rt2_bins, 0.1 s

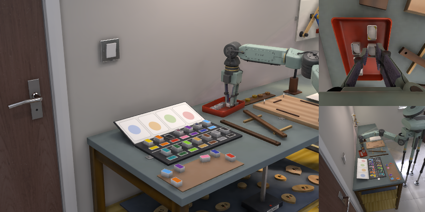R 854 -56 34, 0 0 -100, -97 -25 0, 21. Base. Camera -502 1251 685, 78 -52 -34, -56 -83 -1

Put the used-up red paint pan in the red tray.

0 128 127 125 128 128 128 232 128 128 128
